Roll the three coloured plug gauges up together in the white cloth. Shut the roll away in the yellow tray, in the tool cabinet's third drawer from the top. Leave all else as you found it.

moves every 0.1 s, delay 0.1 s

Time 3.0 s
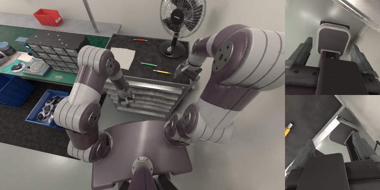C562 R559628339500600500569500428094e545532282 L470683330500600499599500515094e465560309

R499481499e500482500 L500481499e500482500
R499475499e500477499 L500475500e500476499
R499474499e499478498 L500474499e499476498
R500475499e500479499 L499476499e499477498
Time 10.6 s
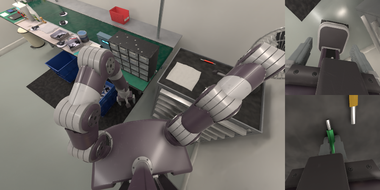C562 R625658339499600500446499416013e584555305 L470683330500600499599500515094e464560310

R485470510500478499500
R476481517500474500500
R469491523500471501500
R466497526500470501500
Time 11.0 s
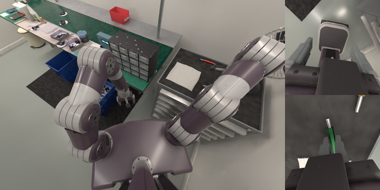C562 R618649345501600500474500403015e579550305 L470683330500600499599500515094e465560310

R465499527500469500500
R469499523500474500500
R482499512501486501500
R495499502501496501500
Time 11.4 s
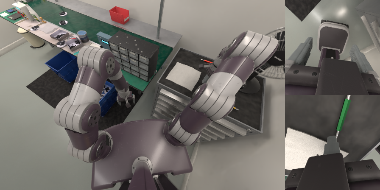C562 R605649355500600499514499401000e572550310 L470684329500600499599500515094e465560309

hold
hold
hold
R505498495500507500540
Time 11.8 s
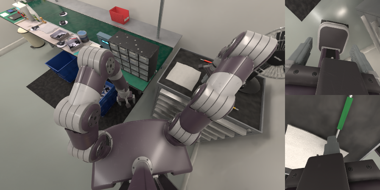C562 R605649355500600500514500401000e572550310 L470683330500600499599500515094e464560310

R511497491500514500540
R514496488500517500540
R514496488500517500515
R514496489500517500500
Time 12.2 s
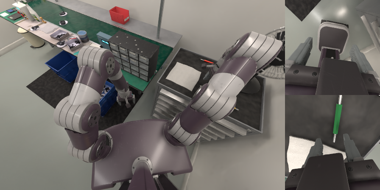C562 R611648351500600500492500400055e575550308 L470683330500600499599500515094e464560310

R513496489500517500500
R514496489500517499500
R513496490500516499500
R508497493500510500500
